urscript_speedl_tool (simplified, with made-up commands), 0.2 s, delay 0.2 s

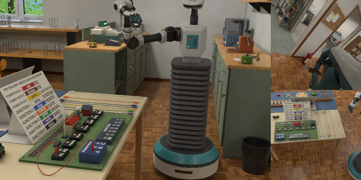R 18 161 2177, 26 92 -30, 59 -40 -70, 1, tips 18 35 106, 20 55 108, 7 46 63, -10 43 56, -22 41 51. Base. Camera 1416, 1 26 96, 100 -2 0

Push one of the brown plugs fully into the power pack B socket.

speedl(in_tool([0.046, 0.050, -0.030, 0.00, 0.00, 0.00]), a=5)
rq_move(254)
set_thumb([0.000, 0.000, 0.000])
set_index([0.000, 0.000, 0.000])
set_middle([0.000, 0.000, 0.000])
set_ring([0.000, 0.000, 0.000])
set_little([0.000, 0.000, 0.000])
set_base([0.000, 0.000, 0.00])
